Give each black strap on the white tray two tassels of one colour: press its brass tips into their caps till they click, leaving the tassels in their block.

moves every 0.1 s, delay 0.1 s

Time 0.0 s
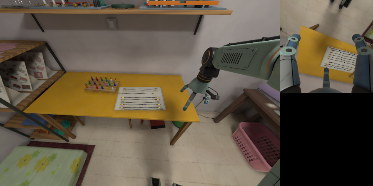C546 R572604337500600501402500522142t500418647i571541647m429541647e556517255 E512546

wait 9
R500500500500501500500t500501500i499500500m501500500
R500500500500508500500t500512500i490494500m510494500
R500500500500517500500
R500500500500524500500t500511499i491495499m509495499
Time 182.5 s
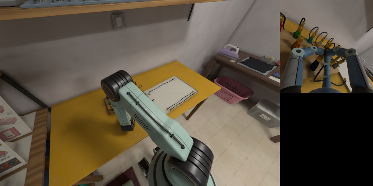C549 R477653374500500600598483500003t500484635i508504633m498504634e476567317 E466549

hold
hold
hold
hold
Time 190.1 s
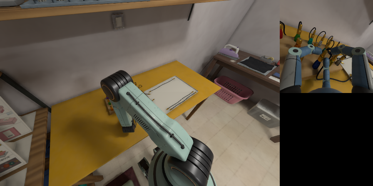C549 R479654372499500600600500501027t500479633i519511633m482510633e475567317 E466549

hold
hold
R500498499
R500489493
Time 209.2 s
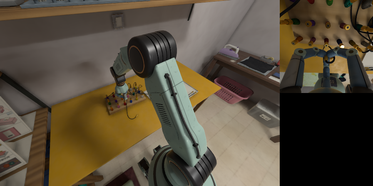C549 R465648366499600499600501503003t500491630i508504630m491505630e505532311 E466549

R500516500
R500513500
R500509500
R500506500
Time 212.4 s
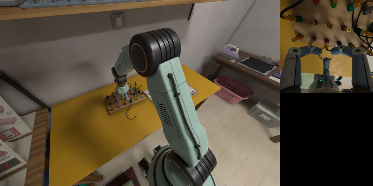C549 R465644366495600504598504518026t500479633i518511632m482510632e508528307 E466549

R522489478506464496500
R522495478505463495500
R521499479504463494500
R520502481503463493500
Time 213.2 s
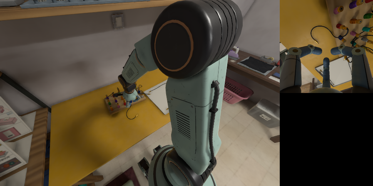C549 R482640349499599515527486595026t500479633i518511632m482510632e519516291 E466549

R510523491498464492500
R509526492498463492500
R506529494497463493500
R505533495496464493500
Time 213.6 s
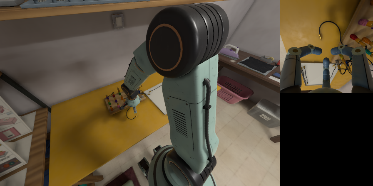C549 R487652344503599514464488593026t500479633i518511632m482510632e514520297 E466549

R504537497495466494500
R503538497495470495500
R502534498497481496500
R500526499499492498500
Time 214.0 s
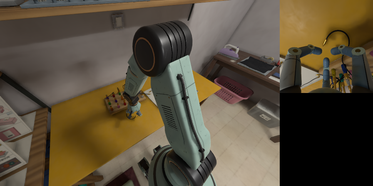C549 R489666343506599509427498569026t500479633i518511632m482510632e508526305 E466549

R500514500499498500500
hold
R500500500
hold
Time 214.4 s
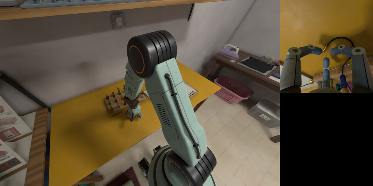C549 R489673343507599508422501563026t500479633i518511632m482510632e505531310 E466549

R500501500t500505500i496498500m504498500
R500505499501502500500
R500509498501503500500t500502499i498499499m502499499
R500511499t500507496i491495494m509495494
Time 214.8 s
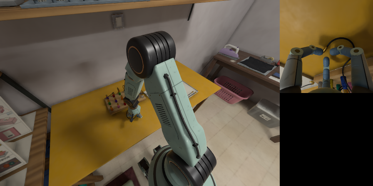C549 R489675342507599509424500564019t500483633i515509632m485509632e504532310 E466549

R500510500t500502499i497498498m504498498
R500507500t500506497i492495495m509495495
R500505500t500497503i504502504m496502504
Rm495503504
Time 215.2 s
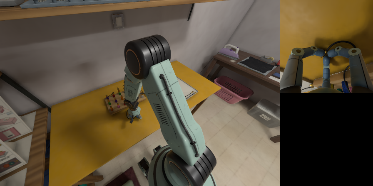C549 R489678342507599509424500565008t500486631i510506628m492505628e502535313 E466549

Rt500497502i505503505m492504506
Ri502501502m491505507
Rm496502503
Rt500506500i496498501m505497500
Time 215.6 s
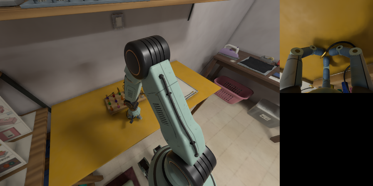C549 R489679342507599509424500565019t500483633i514508632m484509634e502535313 E466549

hold
Rm506496499
Rt500500499i496497500m501499498
Rt500505496i495497496m507496495
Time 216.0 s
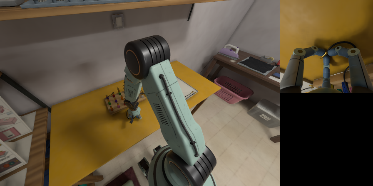C549 R489679342507599509424500565010t500487634i511507633m489507634e502535313 E466549

R501502501t500506496i494496496m507495495
Ri495496495m507495495
R500501500t500506497i495496496m506495495
Ri494496496m506494495
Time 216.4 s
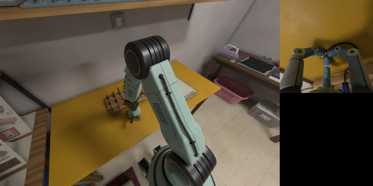C549 R489679342507599509424500565006t500488632i508506631m492507632e502535313 E466549

R500502500t500507496i494495495m506494494
hold
Rt500508496i493494495m507493494
Ri492494494m507493493
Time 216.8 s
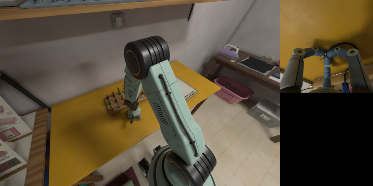C549 R489679342507599509424500565005t500488632i508506631m493507631e502535313 E466549

R500502500m508492493
Rt500509495i491493493m508492492
Rm509491492
Rt500510494i490492492m509491491
hold
Rt500511494i489492491m510490490
R500498500t500511493i488491490m510490489
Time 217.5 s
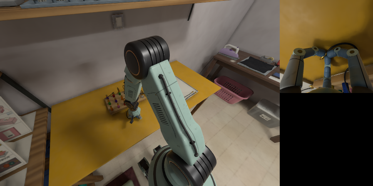C549 R489679342507599509424500565004t500489631i508506630m495507631e502535313 E466549

R500487500t500512493m511489489
R500474500501500500500t500511493i488491490
R500459500504500503500t500509495i491493493m508491492
R500447499508500506500
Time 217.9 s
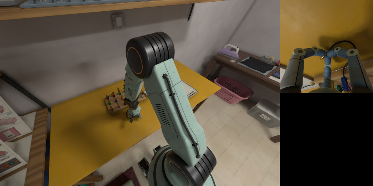C549 R489671342507599510424498565004t500489632i508506631m495508631e508527306 E466549

R501439499511501508500t500510494i490492492m509490491
R501437499512501509500t500512493i488491490m511489489
R501435499512500509500t500513492i486490488m512488487
R501436499513501510500t500514491i485490487m513488486
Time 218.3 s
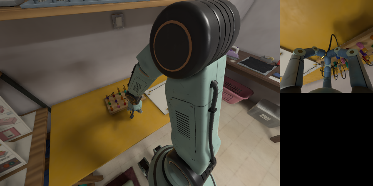C549 R489644342494596527426478564004t500489632i508506631m495508632e525512282 E466549

R499437501514501512500
R495438504515501512500
R488440511514502513500
R480445518512502513500
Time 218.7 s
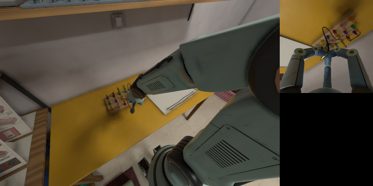C549 R487615344478585547433452557004t500490632i507507631m495508632e542507258 E466549

R470455528510502514500
R462466535507503514500t500512492i487490488m512488487
R457478540504504516500t500513491i485489487m513487486
R454488542502506519500
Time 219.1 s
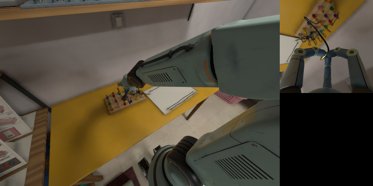C549 R473596357464573559448432552004t500490632i507507631m495508632e539507262 E466549

R456499540499509522500
R458507537497510525500
R463514534496512528500
R466521531494514531500
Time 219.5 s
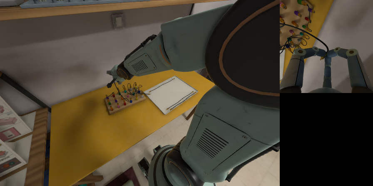C549 R454596374450559563481422559004t500490632i507506632m495508632e527511279 E466549

R472527526492516533500
R477531521491516534500
R482534515491515534500
R486536511491515533500
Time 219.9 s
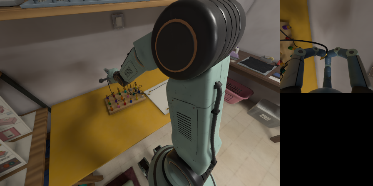C549 R442607385441541570533433567004t500490632i507506632m495508632e514519296 E466549

R489539509491515534500
R492541507492515534500
R494543505494513531500
R495544503496511527500
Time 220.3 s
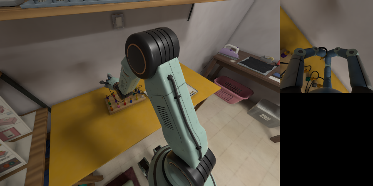C549 R438620389441523578569465563004t500490632i507506632m495508632e503531308 E466549

R497540501498507518500
R499532500
R500519500t500511493i488491490m510489489
Rt500510494i490492491m509490490
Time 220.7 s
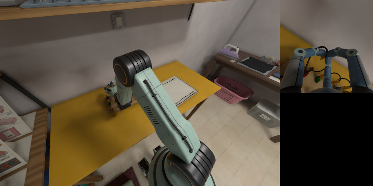C549 R436638390445511583582487556003t500490632i507506632m495508632e490549318 E466549

hold
hold
R501509499500501502500
R502517498500501504500
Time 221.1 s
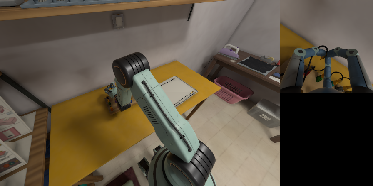C549 R436638390445511583582487556004t500489632i507506632m495508632e490549319 E466549

R501520498500500503500
R500520500
R500516500
R500511500
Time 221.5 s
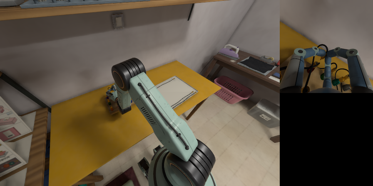C549 R437646390445508583583490555004t500489632i507506632m495508632e487557322 E466549

R500505500
hold
hold
R500502500
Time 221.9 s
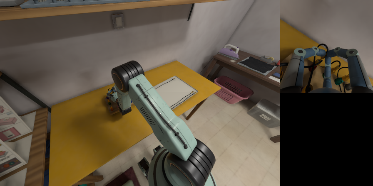C549 R437649390445508583583490555004t500489632i507506632m495508632e486560323 E466549

R499503500
R500503500
R502502500
R505501500
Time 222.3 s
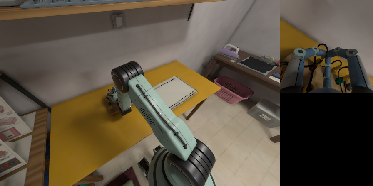C549 R437650390445508583583490555004t500489632i507506632m495508632e486560323 E466549

R507500500
R504499500
R500498500
R496497499
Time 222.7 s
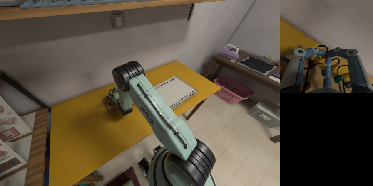C549 R438650390445508583583490555004t500489632i507506632m495508632e487560324 E466549

R493496499
R495497500
hold
hold
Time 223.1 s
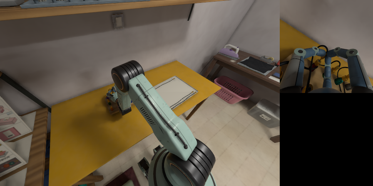C549 R437649390445508583583490555004t500489632i507506632m495508632e486559323 E466549

hold
hold
hold
R500503500501500501500
